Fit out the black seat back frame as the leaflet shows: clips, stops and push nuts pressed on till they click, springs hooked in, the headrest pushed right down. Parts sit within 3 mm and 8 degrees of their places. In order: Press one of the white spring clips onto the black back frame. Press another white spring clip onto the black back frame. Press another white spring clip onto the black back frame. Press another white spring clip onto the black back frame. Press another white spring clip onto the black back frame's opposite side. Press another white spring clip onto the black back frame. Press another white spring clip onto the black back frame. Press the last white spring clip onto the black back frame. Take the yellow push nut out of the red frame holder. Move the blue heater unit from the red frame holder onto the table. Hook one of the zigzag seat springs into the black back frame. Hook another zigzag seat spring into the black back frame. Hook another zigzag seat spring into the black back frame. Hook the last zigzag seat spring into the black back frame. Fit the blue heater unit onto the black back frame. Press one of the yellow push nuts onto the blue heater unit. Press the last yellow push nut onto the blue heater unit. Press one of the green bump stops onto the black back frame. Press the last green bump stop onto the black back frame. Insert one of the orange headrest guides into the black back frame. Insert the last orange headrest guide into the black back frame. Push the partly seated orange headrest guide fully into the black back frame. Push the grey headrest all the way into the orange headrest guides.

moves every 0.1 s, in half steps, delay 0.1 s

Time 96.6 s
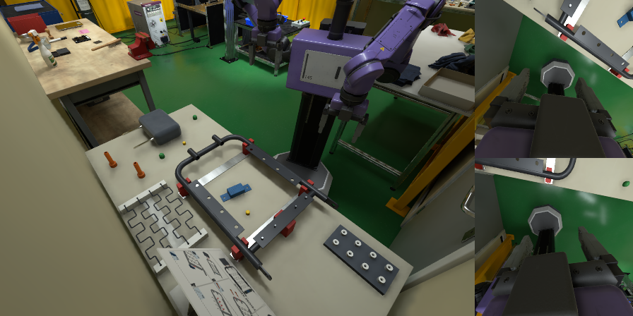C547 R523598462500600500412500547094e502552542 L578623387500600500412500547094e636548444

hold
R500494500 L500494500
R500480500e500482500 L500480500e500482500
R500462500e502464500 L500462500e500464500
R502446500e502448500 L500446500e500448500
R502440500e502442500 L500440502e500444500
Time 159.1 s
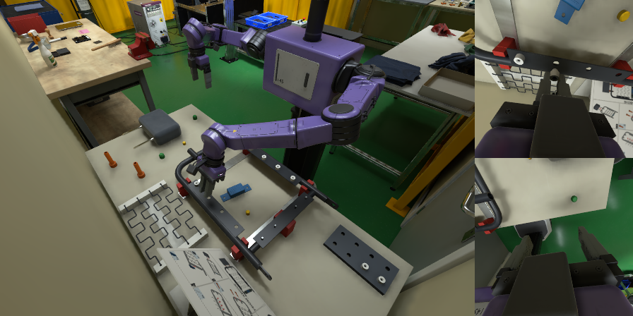C547 R455629489500600500433500574094e472601567 L468662358475594477567500425016e564592363

hold
L500514498
L500526496
L500536496500502500500
L500534498
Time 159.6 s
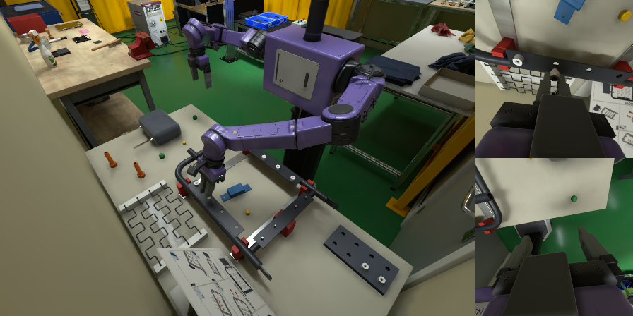C547 R455629489500600500433500574094e472601567 L468663358475594477567500425016e564593363

L500532500
L500528500
L498520498
hold
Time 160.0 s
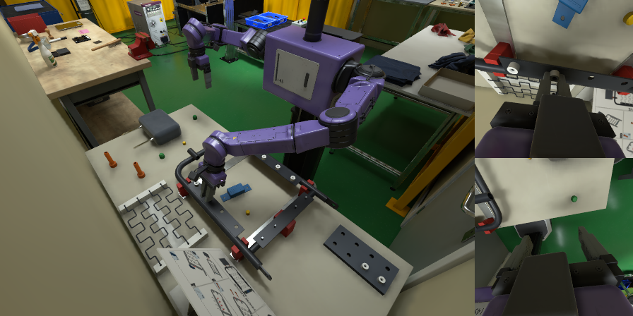C547 R455629489500600500433500574094e472601567 L468669357474594477566500425016e563595363

hold
hold
L500506498e500508498
L500502500
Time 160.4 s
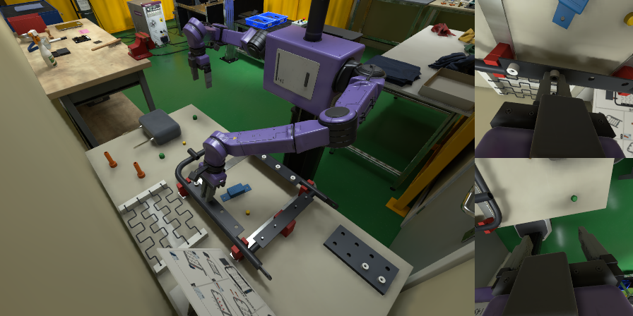C547 R456629489500600500433500574094e472601567 L468669358474594477566500425016e563595363

L500500500
L500498500
hold
hold
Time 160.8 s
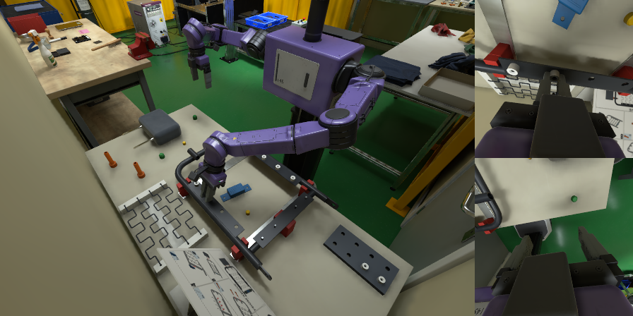C547 R455629489500600500433500575094e472601567 L468669358474594477566500425016e564596363

L500498500500498500500
hold
hold
L500500500
L500500500500500500523
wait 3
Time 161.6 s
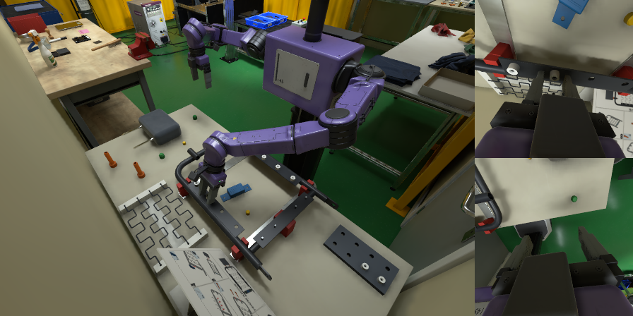C547 R455629489500600500433500574094e472601567 L468669358474594477566500425039e563596363

L504492502
L508476505
L524456505500494498500
L549438497502484498500
L584436485504466496500e562450468
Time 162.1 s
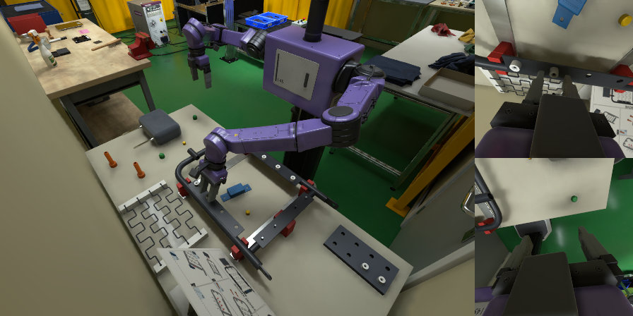C547 R455629489500600500433500574094e472601567 L470665358475594477567500426039e565594362

L616446466507446495500e583452463
L640462451509430493500e597458462
L652478438511422493500e600464467
L656488434511420493500e604472471
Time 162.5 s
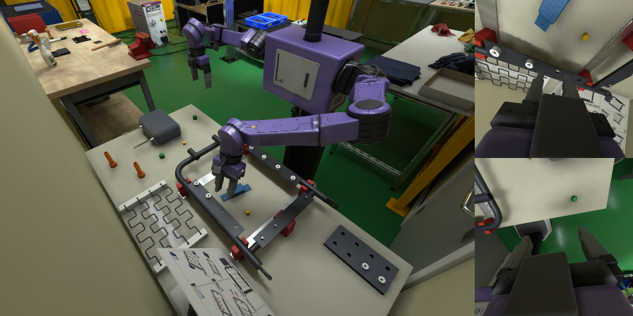C547 R455629489500600500433500574094e472601567 L488656353484595474586501448039e576586357

L654496432513420493500e605478477
L654502434513420495500e609488482
L652506432512418497500e610496488
L652510432512418497500e614508492
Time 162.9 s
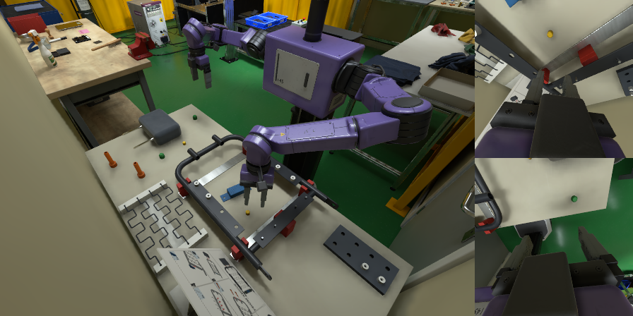C547 R455629489500600500433500574094e472601567 L516655341498597477600501496039e599581352

L652512432512418499500
L650516432512418499500
L648518432512418501500
L646520433512418503500
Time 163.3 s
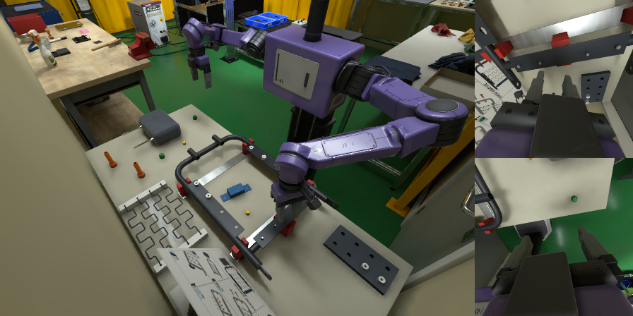C547 R455629489500600500433500574094e472601567 L538657331505599484593501536039e613583352

L646524433511420505500
L644528433509420507500
L642532431507420507500
L640538431507418509500
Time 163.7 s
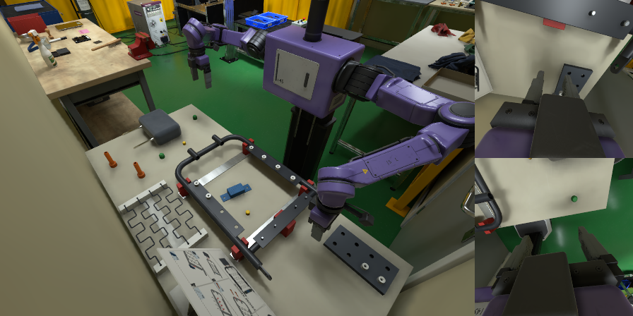C547 R455629489500600500433500574094e472601567 L561661320507600493568500573039e631588355

L638544432507420509500
L630552436505422509500
L617564442503428508500
L589566455501440506500
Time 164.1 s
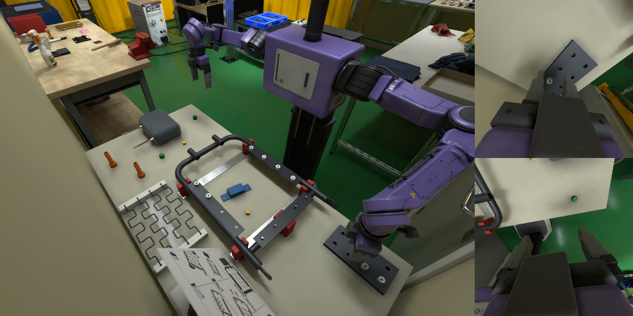C547 R455629489500600500433500574094e472601567 L583668309503600500529500596039e644595361

L560562470500460504500
L530544485
L511526493498492500500
L502510498
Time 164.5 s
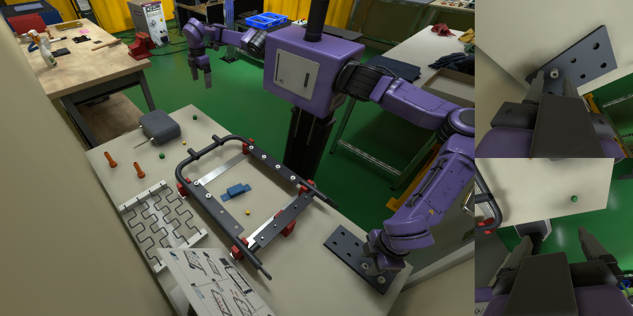C547 R455629489500600500433500575094e472601567 L593678304500600500507499600039e647598363

hold
hold
L500514502500500502500
L502528504
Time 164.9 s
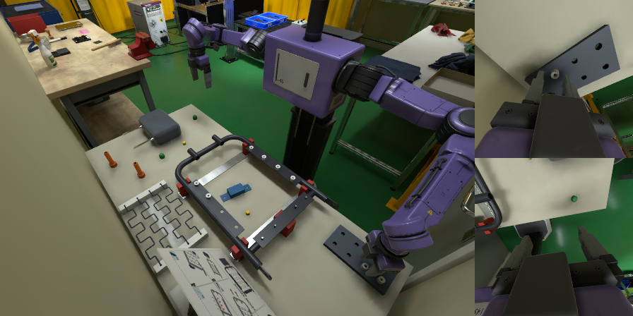C547 R455629489500600500433500574094e472601567 L593678304501600500506500600039e647598363

L501538506
L502536504
L500526502
L500514500500500500461
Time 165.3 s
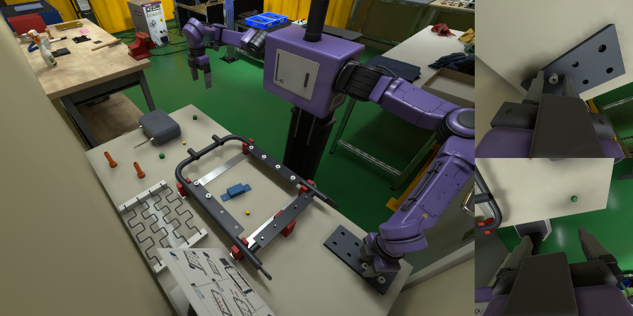C547 R455629489500600500433500574094e472601567 L593684305500600500506500600039e646598363

hold
hold
hold
L500496500
L500482500
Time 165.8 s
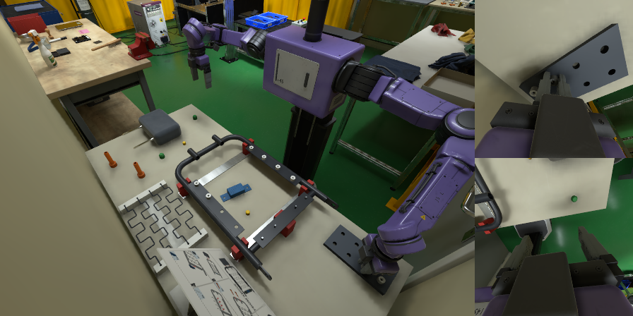C547 R455629489500600500433500574094e472601567 L593685305500600500506500600017e645598362

L496464502
L479438508500496500500
L454422517500492500500
L418416529500488500500
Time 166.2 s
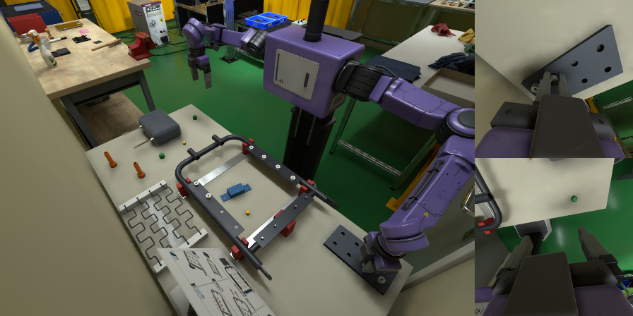C547 R455629489500600500433500574094e472601567 L593681305500600500506500600017e647598363

L391422540502484500500
L370432548502482500500e447466466
L362444551502482500500
L357452555500482500500
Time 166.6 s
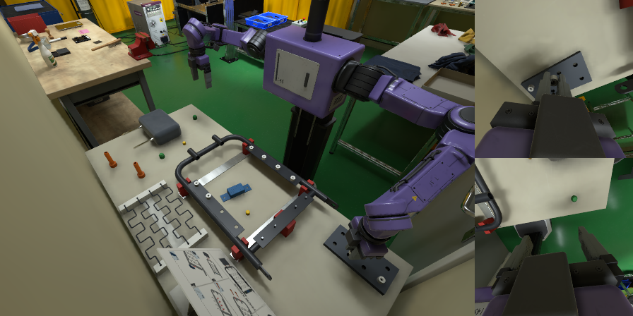C547 R455629489500600500433500575094e472601567 L577667310500600500498500600017e642594360

L357458555500482500500
L355462555500480502500
L355468555500480502500
L353472557500480502500
